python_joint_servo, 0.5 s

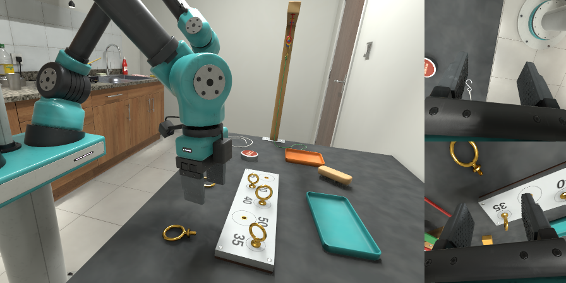R joints -15 44 100 -32 40 -126, 666 -121 109, 10 2 -99, 24 97 4, 65. L joints -5 21 114 3 45 93, 519 227 200, 0 -38 -92, -100 0 0, 67. Camera 773 -498 331, -24 91 -33, 96 28 6
right.servo_j([-0.268, 0.768, 1.749, -0.556, 0.693, -2.203])
right.gripper.move(0.065)
left.servo_j([-0.087, 0.366, 1.990, 0.060, 0.778, 1.617])
left.gripper.move(0.067)

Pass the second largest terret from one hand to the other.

right.servo_j([-0.225, 0.761, 1.854, -0.654, 0.582, -2.548])
left.servo_j([-0.087, 0.366, 1.990, 0.059, 0.778, 1.618])
